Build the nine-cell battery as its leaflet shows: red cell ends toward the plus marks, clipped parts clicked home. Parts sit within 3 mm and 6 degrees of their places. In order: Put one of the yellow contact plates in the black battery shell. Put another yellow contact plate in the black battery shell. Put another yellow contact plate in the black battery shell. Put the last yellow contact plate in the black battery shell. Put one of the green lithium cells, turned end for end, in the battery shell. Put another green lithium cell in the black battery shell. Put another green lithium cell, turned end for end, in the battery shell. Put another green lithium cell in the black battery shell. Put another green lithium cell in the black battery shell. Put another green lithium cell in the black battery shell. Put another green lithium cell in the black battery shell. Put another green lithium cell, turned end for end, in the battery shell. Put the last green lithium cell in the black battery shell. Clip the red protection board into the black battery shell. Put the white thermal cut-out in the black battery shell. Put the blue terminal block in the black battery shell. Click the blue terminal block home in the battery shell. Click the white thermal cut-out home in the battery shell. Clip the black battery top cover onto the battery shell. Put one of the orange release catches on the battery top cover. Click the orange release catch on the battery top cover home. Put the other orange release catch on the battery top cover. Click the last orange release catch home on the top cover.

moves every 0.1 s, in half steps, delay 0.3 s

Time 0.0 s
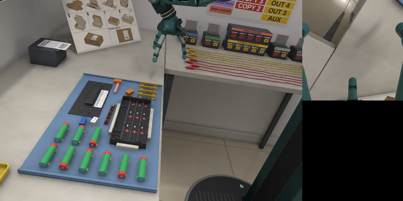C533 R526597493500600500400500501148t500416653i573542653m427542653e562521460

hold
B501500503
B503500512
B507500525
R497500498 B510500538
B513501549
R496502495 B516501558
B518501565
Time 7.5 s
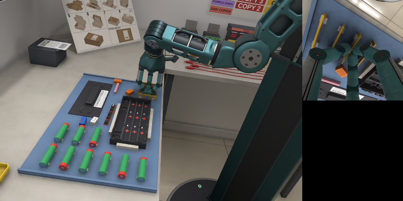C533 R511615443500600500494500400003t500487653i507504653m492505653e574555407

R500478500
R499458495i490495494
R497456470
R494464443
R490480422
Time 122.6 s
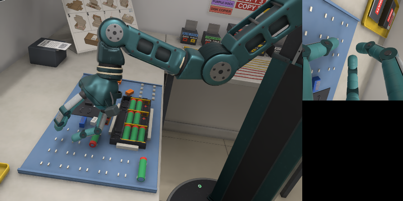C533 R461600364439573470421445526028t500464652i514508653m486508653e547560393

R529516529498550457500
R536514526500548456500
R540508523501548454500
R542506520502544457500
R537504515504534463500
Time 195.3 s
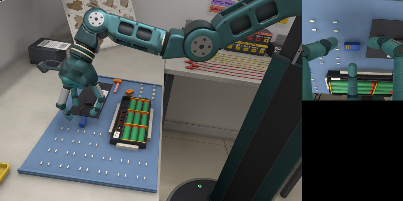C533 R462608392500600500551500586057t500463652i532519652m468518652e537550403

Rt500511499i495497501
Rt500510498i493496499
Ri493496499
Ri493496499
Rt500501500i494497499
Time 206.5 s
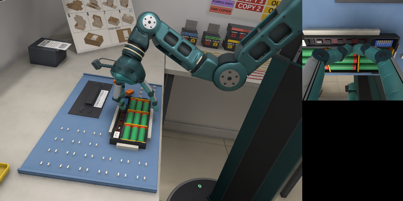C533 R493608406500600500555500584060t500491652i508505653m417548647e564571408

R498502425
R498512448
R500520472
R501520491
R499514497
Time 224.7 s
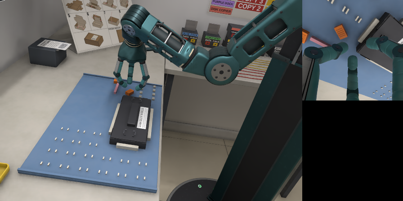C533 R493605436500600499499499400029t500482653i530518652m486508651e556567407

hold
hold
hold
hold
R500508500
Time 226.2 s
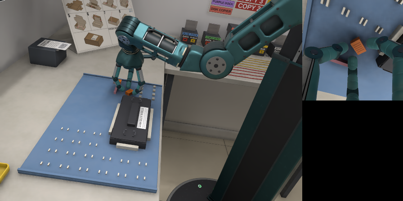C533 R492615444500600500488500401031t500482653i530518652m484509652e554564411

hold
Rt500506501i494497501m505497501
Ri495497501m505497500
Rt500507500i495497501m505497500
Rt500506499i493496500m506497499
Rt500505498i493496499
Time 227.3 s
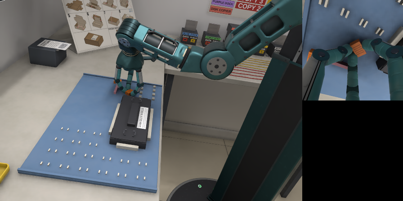C533 R492616444500600500489500401014t500491653i523513654m491505653e554565411

Rm507496497
Rt500506497m507496496
R500494500
R500466500
R497440501501502503500
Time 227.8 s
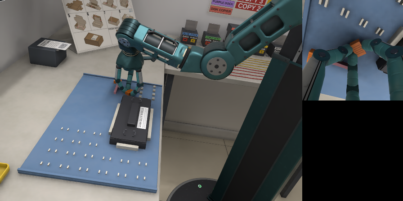C533 R492616444500600500489500401012t500491653i523513654m492504653e554565411

R484444495496512514500
R468464491494522526500
R455480490492534537500
R449488488488542544500
R450488491484544546500
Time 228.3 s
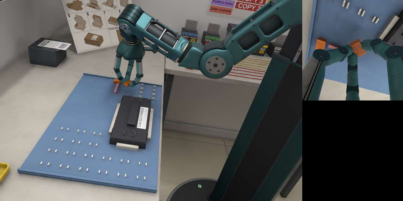C533 R490606443492600499483498402012t500492652i523513654m493504653e553564411

R452486495485544545500
R457480498483546544500
R461478500482548543500
R465476505480548542500
R468476507478548541500
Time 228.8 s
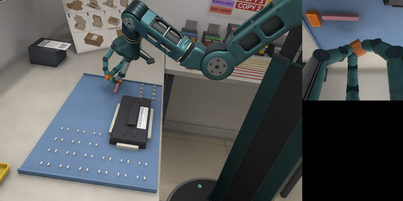C533 R475602441453588500451474417012t500492652i523513654m493504653e555565411

R475474511475550539500
R480474514474550536500
R486474515475550534500
R493478517473550533500
R499482518472550532500
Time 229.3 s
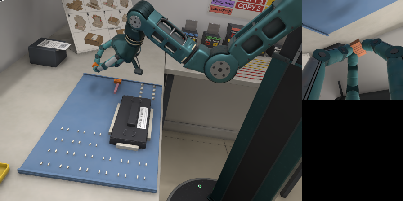C533 R466594444426565514437439453012t500492652i523513654m493504653e558567411

R503484518471552529500
R508486518469552528500
R513490517469550526500
R519496516467550525500
R521500515465552524500
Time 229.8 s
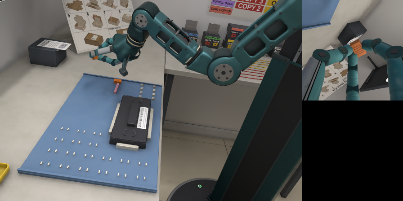C533 R465588449421548538448414501012t500492652i523513654m493504653e560569411

R526504511464552521500
R530508508464552518500
R531514502462550517500
R533516499461550514500
R535518493460550513500
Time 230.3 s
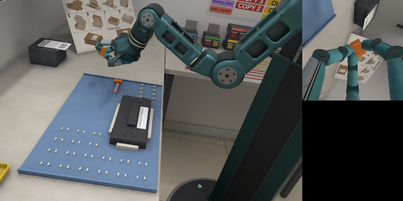C533 R470588453433546558477413543012t500492652i523513654m493504653e563570410

R538522487459550511500
R539524481458550508500
R538526476456550507500
R537526469455550506500
R537524461454548503500
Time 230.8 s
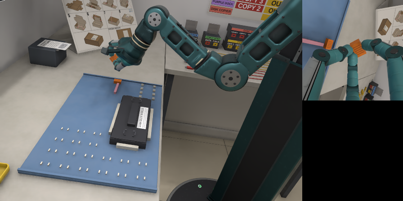C533 R481594451459564565521438575012t500492652i523513654m493504653e566572410

R535524456455548501500
R536522451454548499500
R534518446453546498500
R534516443452546495500
R531512439453542493500
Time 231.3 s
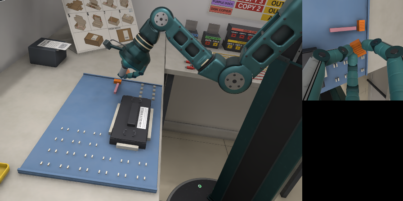C533 R492601440482587546560472575012t500492652i523513654m493504653e570573409

R528508440456540492500
R522506450465532493500
R515506463474522494500
R508504479484512495500
hold
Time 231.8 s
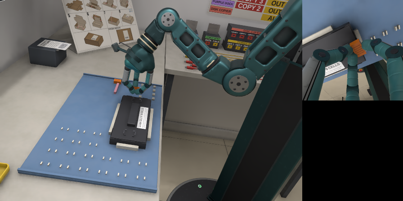C533 R500605423498600509586497552012t500492652i523513654m493504653e573575409

hold
hold
R500506500506500506500
R501512498510500511500
R501512498509500508500
R500510500
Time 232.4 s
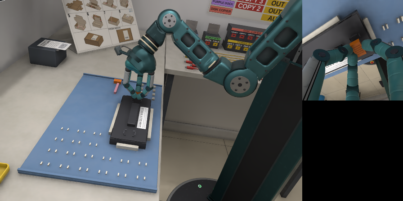C533 R501606419500600500589500545012t500492652i523513654m493504653e574575408

R500512500
R500512500
hold
hold
hold
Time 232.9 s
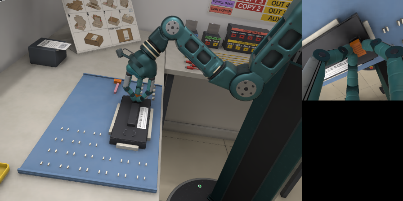C533 R501609419495600505589502545012t500492652i523513654m493504653e578576406

Rt500493500i506504500m497502500
Rt500494499i505503499m496503500
Rt500494499m495503500
Rt500498500i505503499m497502500
Rt500501501i502501500m499500500
Rt500502501m501499500
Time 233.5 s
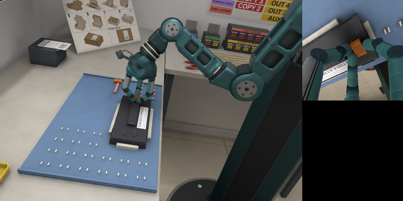C533 R501609419496600505589502545018t500488652i526515653m491505653e578577406

hold
hold
hold
R500492500498500499500
R499484502497500498500
R499482509495500497500
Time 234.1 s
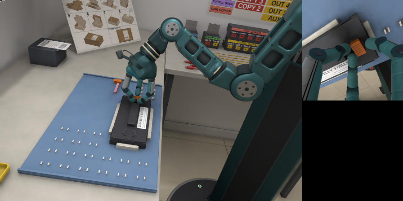C533 R501609419496600505589502545022t500488652i529517653m489506653e578577406

R500486519494500494500
R501494522494500494500
R500502519496500495500
hold
hold
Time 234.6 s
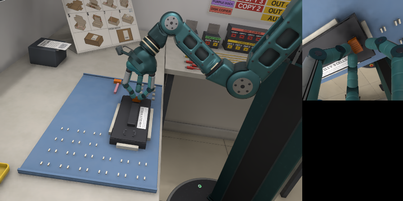C533 R501606421498600502589501545022t500488652i529517653m490506653e575575408

R500504500
R500508500
R500510500
R500512500
R500516500
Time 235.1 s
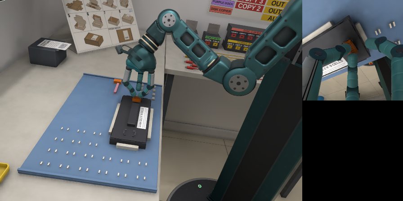C533 R502607423500600500589500545022t500488652i529517653m490506653e574575410

R500520500t500501500
R500522500m499500501
R500522500t500501501
R502524501t500500502m498501502
Rt500499502
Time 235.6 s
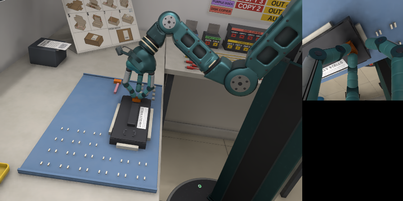C533 R501608423499600500589501545021t500488652i529517653m490506652e574575410

hold
R503524502
R503522502
R503514502
R503504502
R503492502t500497500m499501501
R502484501t500496499m498501500
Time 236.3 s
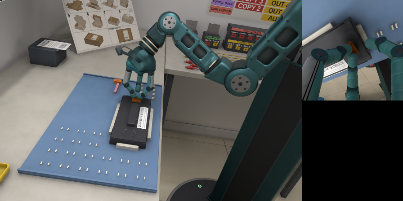C533 R501608423498600500589502545020t500490652i529517653m490506652e575575410

R500484500t500498498m500500499
Rt500500499
hold
R500500500t500502501
Rt500496501i491495500m492504500
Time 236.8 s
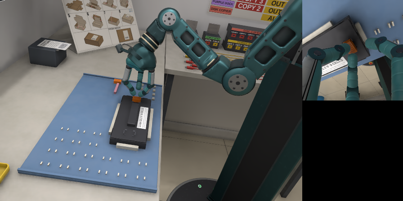C533 R502605423500600500589500545024t500486652i529517653m489506653e574575410

Rm493504499
Ri491495500m493504499
Rt500498500i492495499m491505500
Rm490506501
Rm489506501
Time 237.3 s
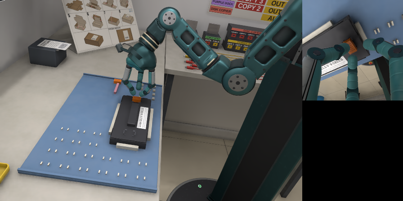C533 R502605423500600500589500545024t500484653i524514653m485509652e574575410

Rm489507501
Rm489507500
Rm490506500
hold
hold
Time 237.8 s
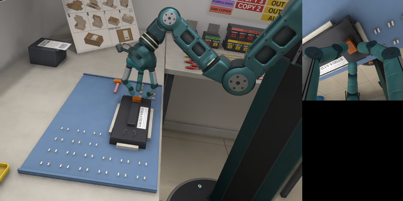C533 R502605423500600500589500545029t500482653i516509652m472516653e574575410

R486500520499492502500
R471498541501484503500
R457498561501476503500
R448498572501470503500
R443498580500466504500
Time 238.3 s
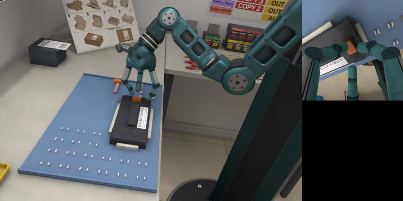C533 R501605425500600500588500547036t500482653i516509652m462522652e572574411

R442498582501466505500
R445496581501466505500
R448496576501470505500
R456498562502476504500
R469500544502480504500
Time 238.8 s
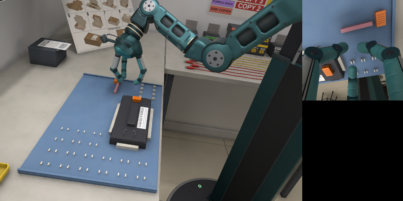C533 R487605445496600500572502570037t500482653i516509652m462522652e557563425

R484500523
hold
hold
hold
hold
